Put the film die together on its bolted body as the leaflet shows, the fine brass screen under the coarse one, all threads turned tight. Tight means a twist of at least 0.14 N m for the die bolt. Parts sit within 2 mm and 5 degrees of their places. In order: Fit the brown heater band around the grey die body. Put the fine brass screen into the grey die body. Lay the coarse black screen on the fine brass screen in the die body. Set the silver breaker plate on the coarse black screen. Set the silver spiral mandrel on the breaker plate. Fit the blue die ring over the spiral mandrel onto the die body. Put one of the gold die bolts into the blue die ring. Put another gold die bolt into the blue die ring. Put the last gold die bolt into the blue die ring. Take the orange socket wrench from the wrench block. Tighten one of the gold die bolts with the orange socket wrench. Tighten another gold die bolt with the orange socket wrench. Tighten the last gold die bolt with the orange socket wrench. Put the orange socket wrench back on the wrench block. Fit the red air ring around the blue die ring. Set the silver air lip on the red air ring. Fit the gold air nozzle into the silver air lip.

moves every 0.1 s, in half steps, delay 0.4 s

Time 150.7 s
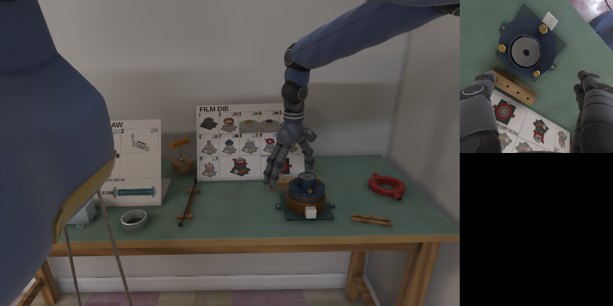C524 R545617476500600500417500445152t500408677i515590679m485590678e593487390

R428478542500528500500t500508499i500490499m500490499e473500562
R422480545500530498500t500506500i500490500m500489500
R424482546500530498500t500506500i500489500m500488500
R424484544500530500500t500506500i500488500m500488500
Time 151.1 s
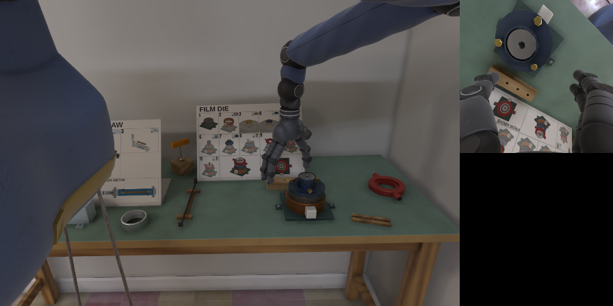C524 R540615480500600500412500452136t500419677i515579679m485578679e591487397

R424484544500530500500t500507500i500489500m500488500
R422484545500530500500t500508500i500489500m500488500e458502567
R422484547502530500500t500508500i500488500m500488500e454480572
R424484546502530500500t500509500i500488500m500488500e452478570
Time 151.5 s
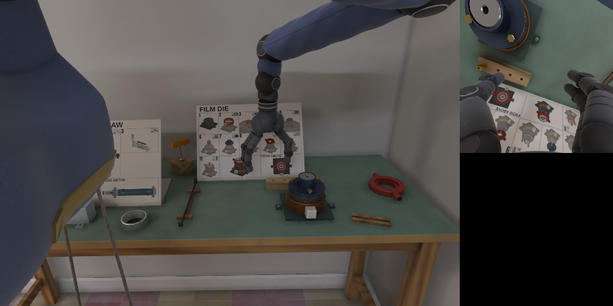C524 R523611490501600500404500473115t500428677i515566678m485565678e583488411

R424484544500530500500t500509500i500488500m500488500
R422484543500530500500t500510500i500488500m500488500e446490566
R424486546500530500500t500509500i500488500m500488500e442480567
R424484546500528500500t500510500i500488500m500488500e440492563
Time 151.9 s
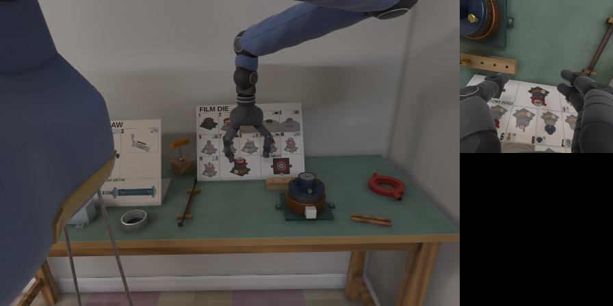C524 R506608500500600500400500497092t500437677i515552678m485551678e573485427

R422484545500530500500t500512500i500488500m500489500e443496555
R422484545502530500500t500512500i500494500m500495500e437478559
R422484545502530498500t500512500i500495500m500496500e431480560
R422482545502530498500t500512500e435496551
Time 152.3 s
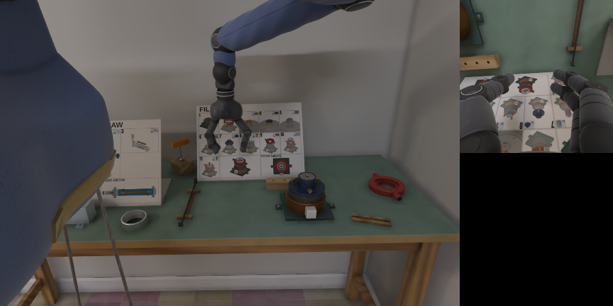C524 R492606509500600500401500517069t500447677i515540678m485538678e563483438

R424486544500530500500t500501500i500497500m500498500e436510547
R426484546500530500500t500503499i500495499m500495499e430492548
R424488546502530500500t500501500i500499500m500499500e426482548
R422488545502528500500t500507499i500497499m500498499e420472547
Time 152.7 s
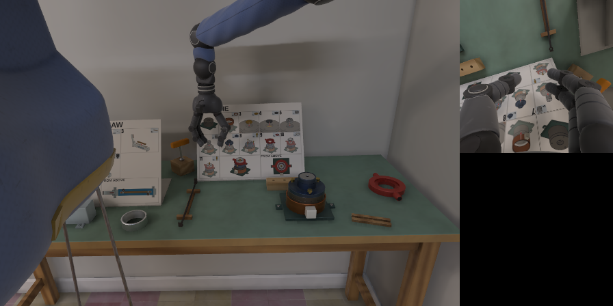C524 R473603520501600500409501542044t500463677i515529678m485529678e545479453

R422488543502528500500t500503500i500502500m500502500e418474545
R428494540500528500500i500500499m500499500e424500538
R441498535502524500500t500501501i500502501m500502501e439514531
R464512519502514500500t500501500
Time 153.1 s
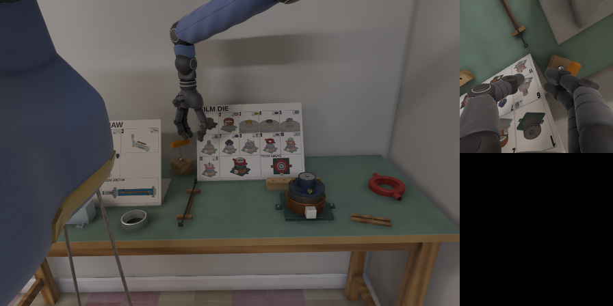C524 R458601529500600500419501559037t500466676i515526678m485526678e533477461

R483518509502506500500
R496514500
hold
hold
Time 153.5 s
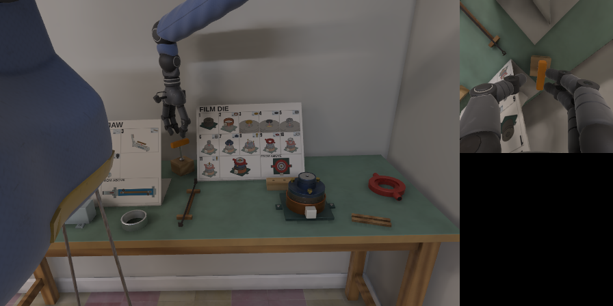C524 R442600539500600500434501575034t500470677i515527678m485526678e515475470

hold
R496520496500498500500
R496542496500496500500
R498544496500496500500
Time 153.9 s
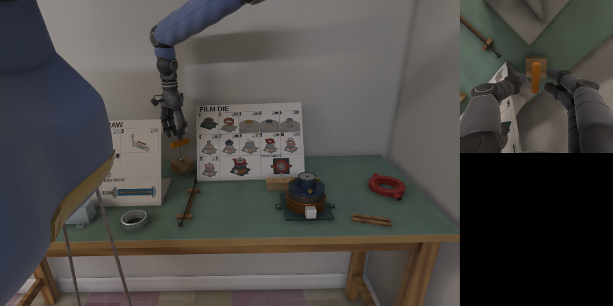C524 R441603539500600500435500576034t500471676i515528679m485527678e514477470

R498530498
R498516498
hold
hold
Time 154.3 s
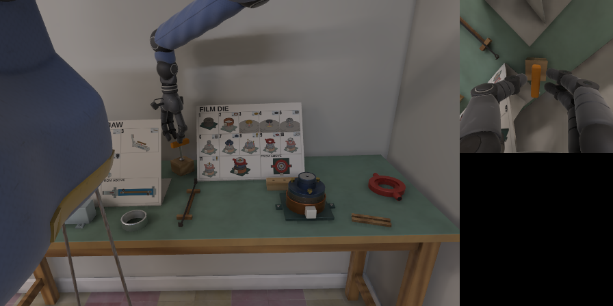C524 R441609539500600500434500575034t500471676i515528679m485527678e513482470

hold
Rt500503501i500495500m500495500
Rt500504501i500494500
Rt500505500i500494499m500494500
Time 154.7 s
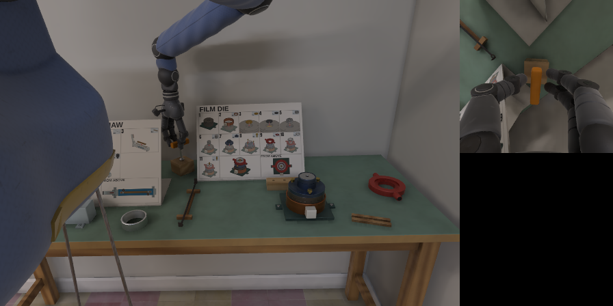C524 R441613539500600500434500575034t500471676i515528679m485527678e513483470

Rt500506500i500494500m500494500
Rt500506500i500494500m500494500
Rt500506500i500495500m500494500
Rt500503500i500494500m500494500
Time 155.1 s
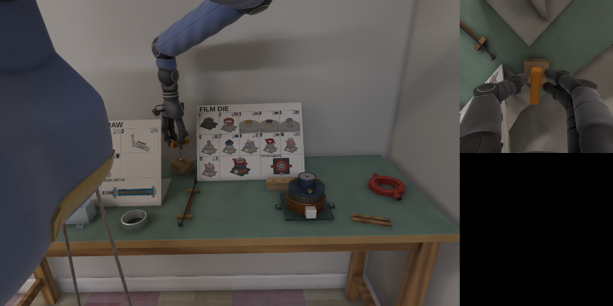C524 R441613539500600500434500575026t500474677i515523678m485523678e513483470

Rt500506497i500495498m500496498
Rt500515493i500489495m500489495
Rt500524488i500483492m500483492
Rt500525488i500481492m500481492
hold
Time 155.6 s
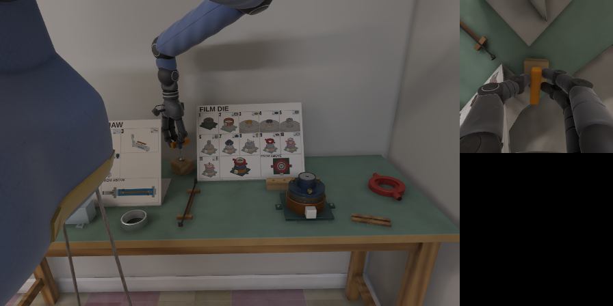C524 R441612539500600500434500575017t500478678i515518679m485517679e513483470

Rt500524489
hold
hold
hold
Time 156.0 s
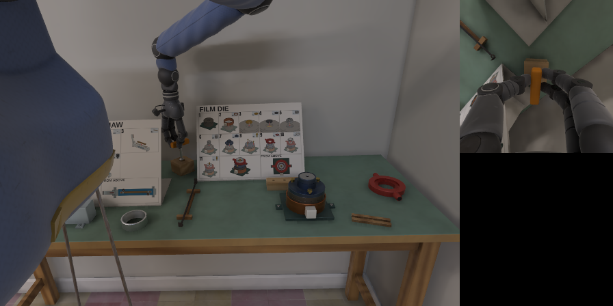C524 R441613539500600500434500575014t500481676i515517678m485517678e513483470

R496476498
R496456498
R498442498e500466504
R500442496
R500450500
R500464500
R500480500
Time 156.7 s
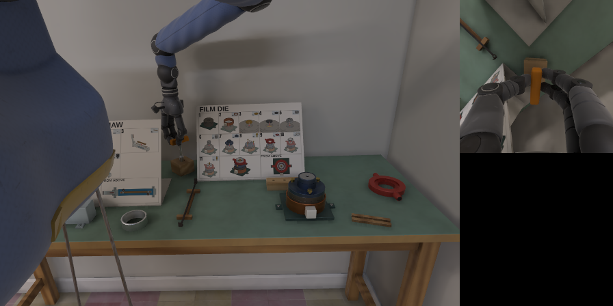C524 R441607539500600500434500575014t500481676i515517678m485517678e515478470

hold
hold
hold
R507480487500484498500
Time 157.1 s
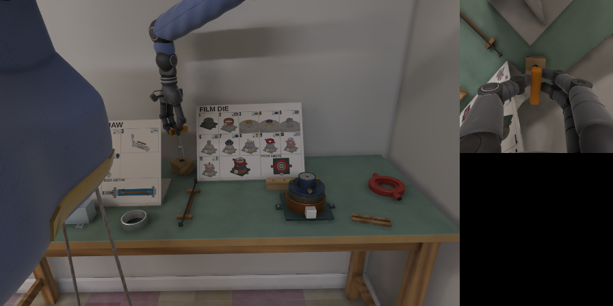C524 R441598539500600500434500575014t500481676i515517678m485517678e516474470

R521462472500464500500
R538456453500448500500e548454476
R554462436500436500500e561450467
R563466427498428500500
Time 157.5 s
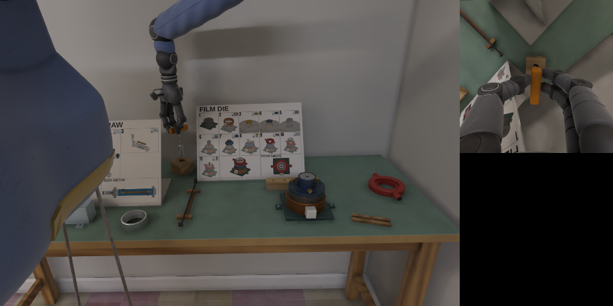C524 R441598539500600500432500574014t500481676i515517678m485517678e517473469

R565468423498424500500
R565476423498424500500
R567478424498426500500e569462448
R571478426498426500500
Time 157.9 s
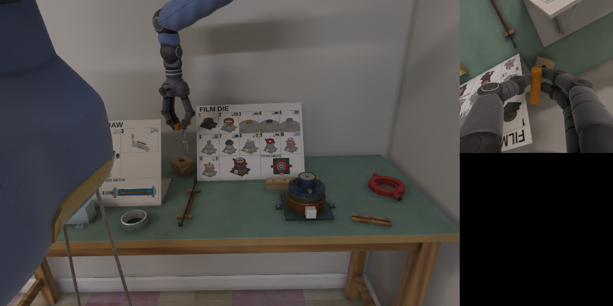C524 R452589528500600501408500539014t500481676i515517678m485517678e531462462

R573478428498424500500
R578482431498424500500
R582484435498426500500e564472433
R583484441498426500500
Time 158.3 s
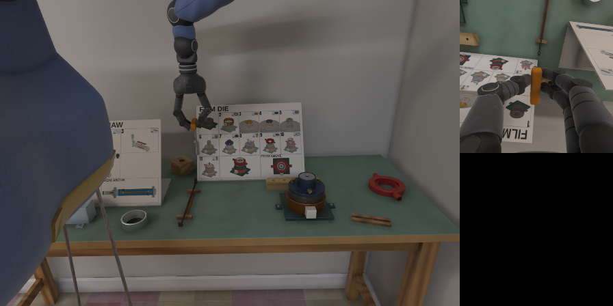C524 R467585512500600501401500483014t500481676i515517678m485517678e547453450

R585486445498424500500
R587488449498424500500
R590490454498426498500e555484426
R592492458498426498500e550488428
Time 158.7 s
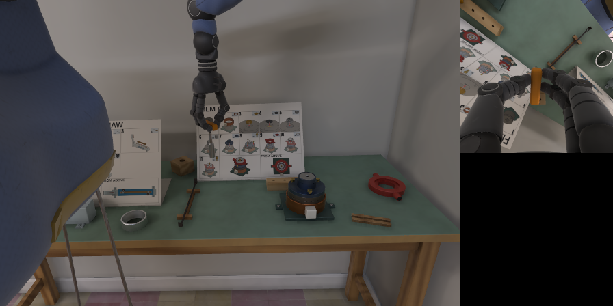C524 R485581498500600501426500432014t500481676i515517678m485517678e563446434

R594492462500426500500e549492424
R595494464500426500500e547494422
R595496468500426500500e538500431
R593498472500428498500
